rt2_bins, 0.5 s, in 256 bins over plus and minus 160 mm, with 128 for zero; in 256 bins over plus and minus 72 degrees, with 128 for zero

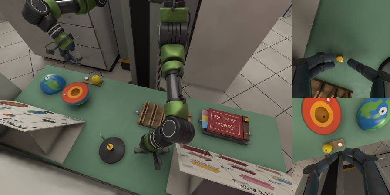R 354 -141 146, 0 0 -100, 0 -100 0, 17, tips 0 -18 145, 12 16 146, -12 16 146. L 540 363 13, 0 0 -100, 53 -85 0, 26, tips 0 22 130, 12 -21 131, -12 -21 131. Base. Camera 684 419 653, -49 -26 -83, -45 89 -1

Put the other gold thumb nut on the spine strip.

0 128 128 128 128 128 128 220 128 128 128 128 128 128 128 128 128 127 128 122 128 128 128 202 128 128 128 128 128 128 128 128 128 128 128 128
